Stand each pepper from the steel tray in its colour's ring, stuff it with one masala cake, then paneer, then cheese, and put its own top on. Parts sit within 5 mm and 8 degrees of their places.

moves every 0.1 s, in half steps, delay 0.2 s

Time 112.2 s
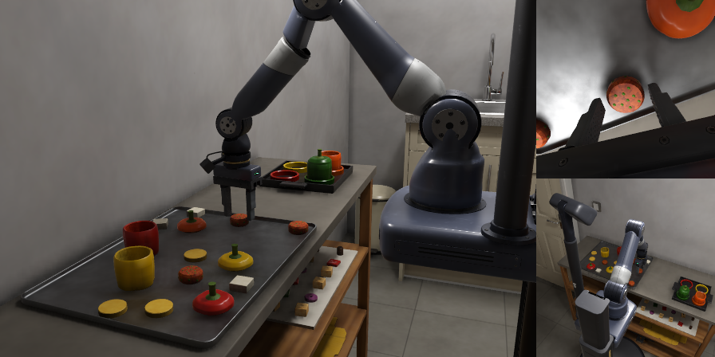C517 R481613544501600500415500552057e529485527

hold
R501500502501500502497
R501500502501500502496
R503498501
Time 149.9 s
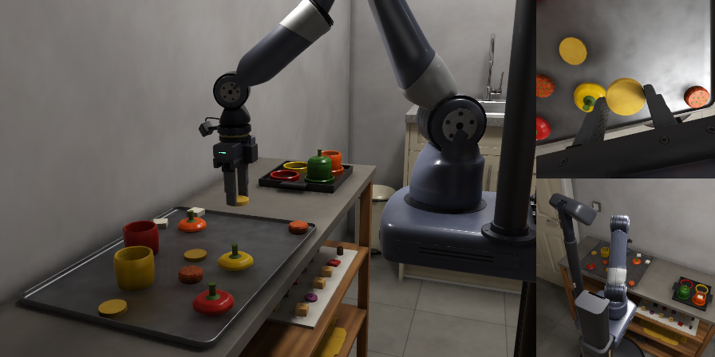C517 R484589511500600500538500592046e543471507

R548488600
R549488602
R548488600
R548488600
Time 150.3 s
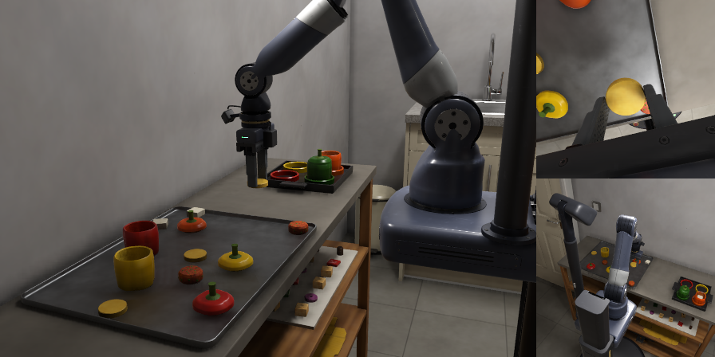C517 R494586534500600500538500592046e551467516

R550490604
R548492600500500500500
R547492599
R546492602
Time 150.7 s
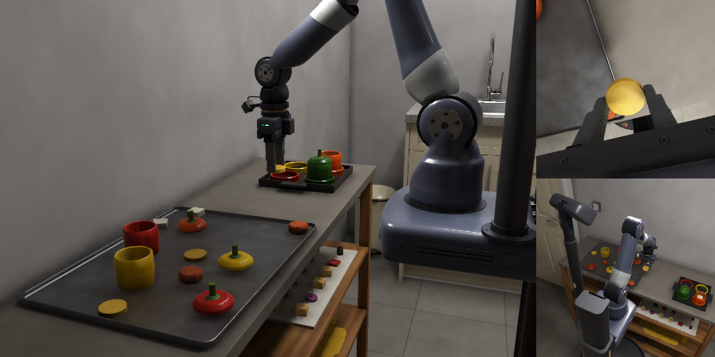C517 R505584556500600500538500592046e557466524

R548492605
R549494602
R548496600
R547496599
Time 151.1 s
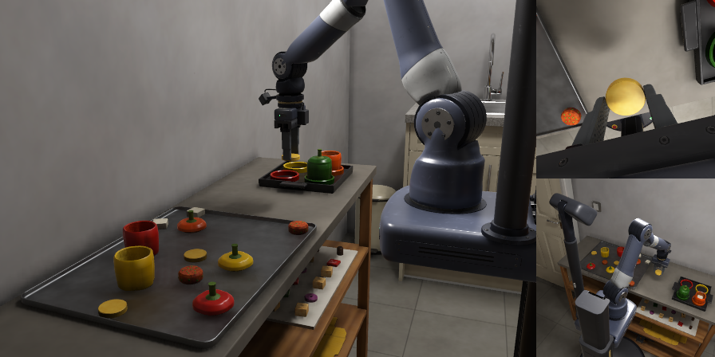C517 R515582578500600499538501592046e561467533

R547496599
R549498602
R549500602
R548502600
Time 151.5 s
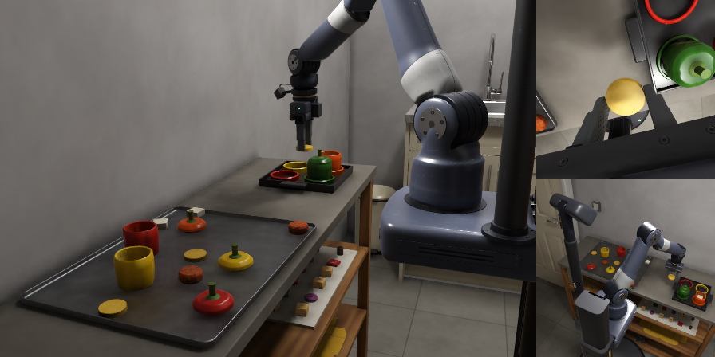C517 R526582600500600500538501592046e564470544

R547502599
R548506600
R548510600
R547514599
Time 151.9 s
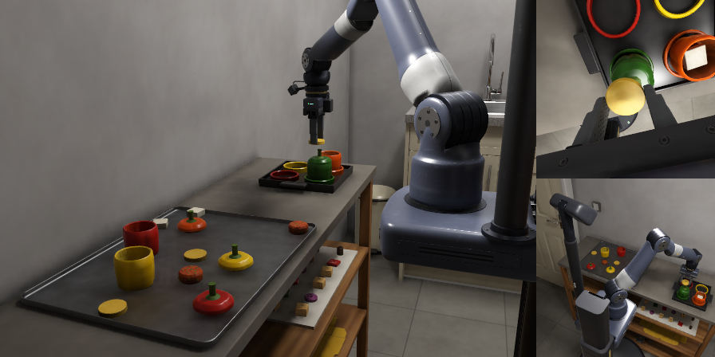C517 R536582622500600500538500592046e566476556

R542524592
R538536578
R523542545
R508540516
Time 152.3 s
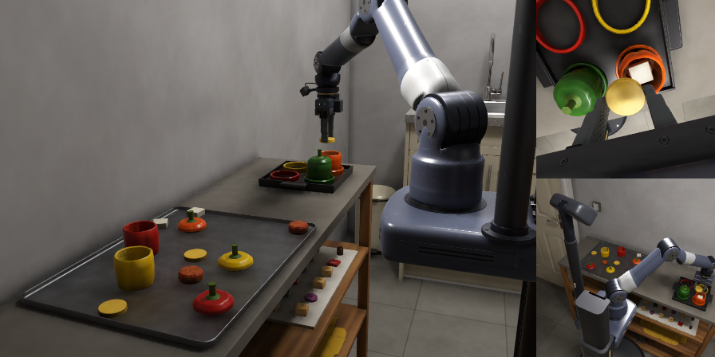C517 R546587643500600499538501592046e569487570

R501524502
hold
hold
hold
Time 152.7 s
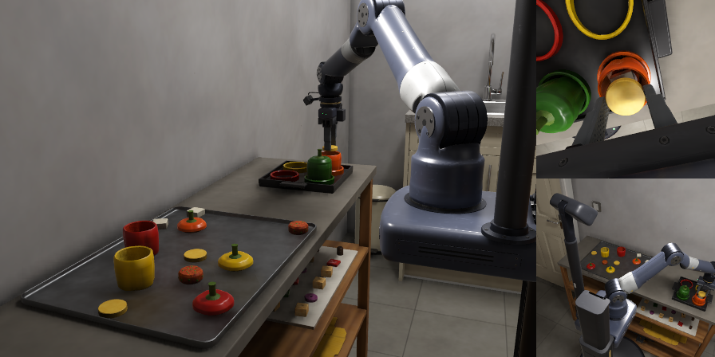C517 R548594648500600500538500592046e570494576

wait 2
R499500496
R498500494
R499498496
hold
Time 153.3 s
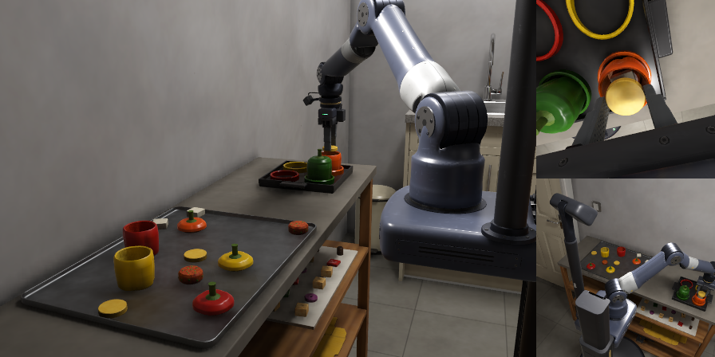C517 R548594647500600500538500592046e570494576

hold
R502506499
R502512499
R502516499
R500514500500500500510
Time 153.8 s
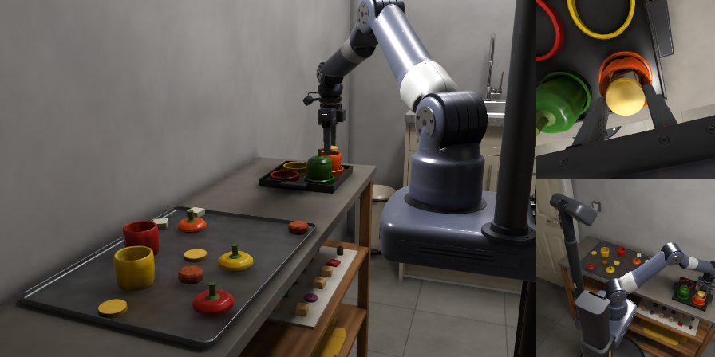C517 R548595647500600500538500592046e570494576

hold
hold
hold
hold
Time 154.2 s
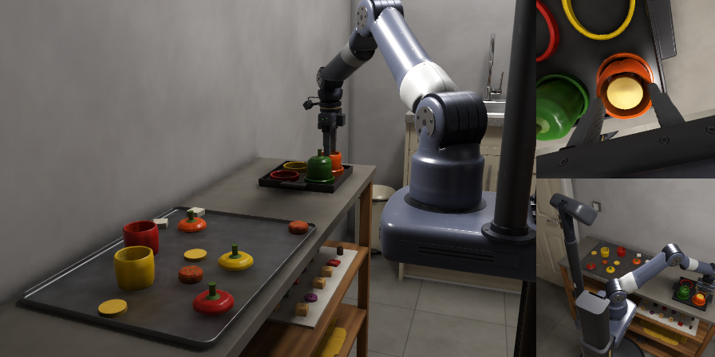C517 R548598647500600500538500592056e569496577

hold
R502480499
R498462494501500502476
R483446478
R466444456
R448454436
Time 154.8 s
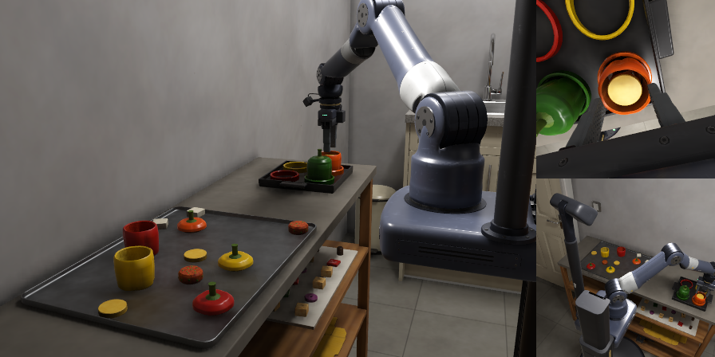C517 R548594647500600500538500592056e570494576

R437472424
R432486420
R431490418
R434496419
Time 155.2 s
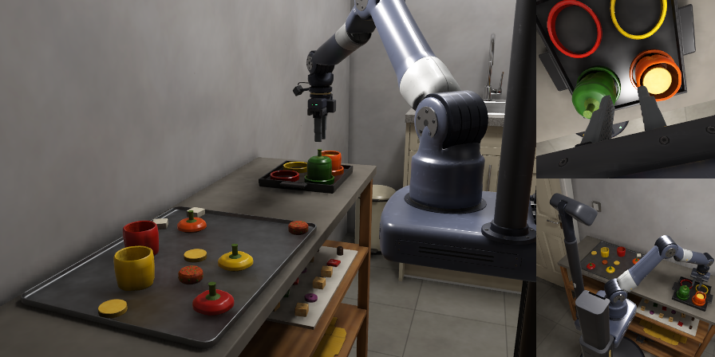C517 R537585635500600501538500592032e566484566

R433498417
R432502420
R432504420
R433504422
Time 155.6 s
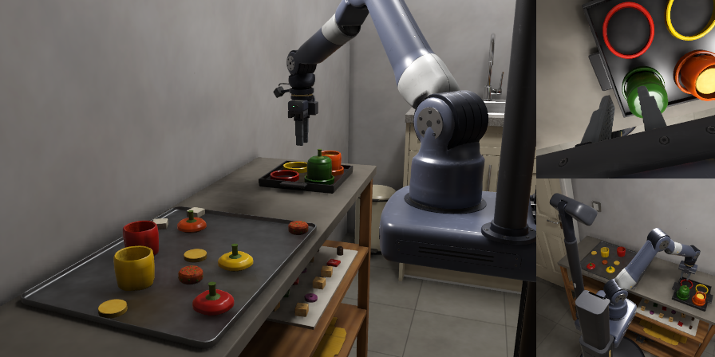C517 R522584618500600501538500592032e560479556

R434506419
R432508420
R432508420
R433510422
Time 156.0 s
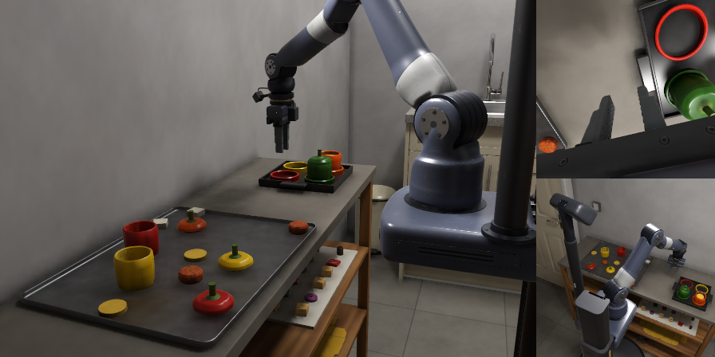C517 R507585600500600501538500592032e554477548

R434512419
R434512419
R433512422
R435514423
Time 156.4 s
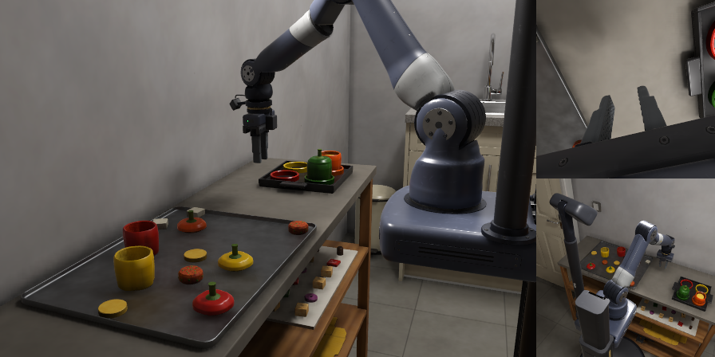C517 R492587583500600500538500592032e546477541

R433516422500500500500
R435518423
R435518423
R435520423
